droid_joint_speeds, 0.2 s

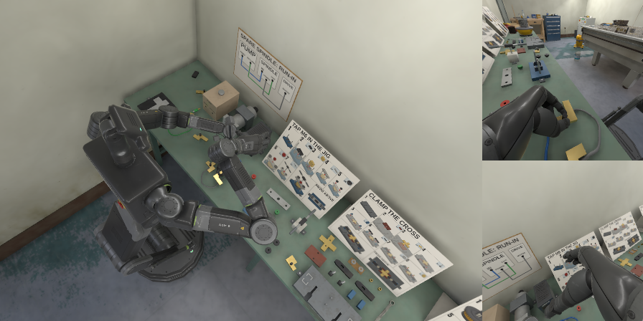R joints 90 55 -51 136 -124 103 -52, 433 -188 1303, 58 51 -64, 68 -73 4, 96, tips 15 -12 123, 21 106 124, 4 106 125, -13 107 122, -28 104 102. L joints 59 3 -72 59 105 -82 -36, 356 -101 914, -59 6 -80, 10 100 1, 0, tips 15 -38 124, 16 -59 126, 6 -44 65, -10 -41 58, -22 -41 53. Torso joints 377. Base. Camera -118 -579 2282, 39 29 -87, 74 -67 10

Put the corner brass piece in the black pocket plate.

[0.00, 0.00, 0.00, 0.00, 0.00, 0.00, 0.00, 0.00, 0.000, 0.000, 0.000, 0.000, 0.000, 0.000, 0.000, 0.000, 0.000, 0.000, 0.000, 0.000, 0.000, 0.000, 0.000, 0.05, 0.03, 0.04, 0.11, 0.01, -0.04, 0.12, 1.00, 0.000, 0.000, 0.000, 0.000, 0.000, 0.000, 0.000, 0.000, 0.000, 0.000, 0.000, 0.000, -0.001, -0.001, -0.005, 0.000, 0.000, 0.000, 0.00]
